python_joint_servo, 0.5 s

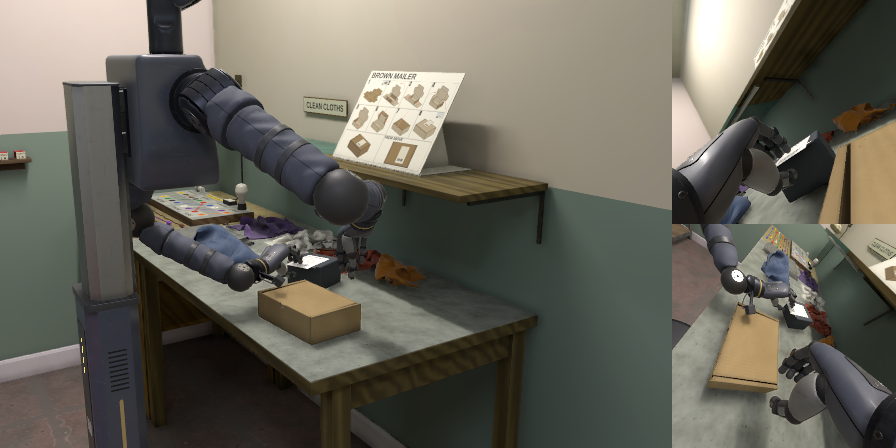R joints 36 59 -64 114 78 -48 -34, 403 -167 170, 1 0 -100, 24 97 0, 36, tips 15 22 124, 21 73 125, 4 73 125, -12 73 122, -27 75 109. L joints -10 11 -39 81 -99 -70 116, 442 186 76, 73 37 -57, -51 -26 -82, 25, tips 15 -27 125, 21 -67 126, 4 -67 125, -13 -68 122, -28 -69 109. Torso joints 829. Base. Camera -382 -1458 651, 49 84 -24, 86 -50 0
right.servo_j([0.635, 1.028, -1.112, 1.986, 1.354, -0.842, -0.593])
right.gripper.move(0.036)
right.move_thumb(0.015, 0.022, 0.124)
right.move_index(0.021, 0.073, 0.125)
right.move_middle(0.004, 0.073, 0.125)
right.move_ring(-0.012, 0.073, 0.122)
right.move_little(-0.027, 0.075, 0.109)
left.servo_j([-0.179, 0.194, -0.689, 1.420, -1.736, -1.216, 2.020])
left.gripper.move(0.025)
left.move_thumb(0.015, -0.027, 0.125)
left.move_index(0.021, -0.067, 0.126)
left.move_middle(0.004, -0.067, 0.125)
left.move_ring(-0.013, -0.068, 0.122)
left.move_little(-0.028, -0.069, 0.109)
torso.move(0.829)
base.move(0.000, 0.000, 0.000)

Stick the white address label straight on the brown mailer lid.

right.servo_j([0.636, 1.027, -1.113, 1.985, 1.354, -0.843, -0.594])
right.move_thumb(0.015, 0.021, 0.124)
right.move_index(0.021, 0.073, 0.126)
left.servo_j([-0.152, 0.200, -0.676, 1.408, -1.718, -1.193, 2.018])
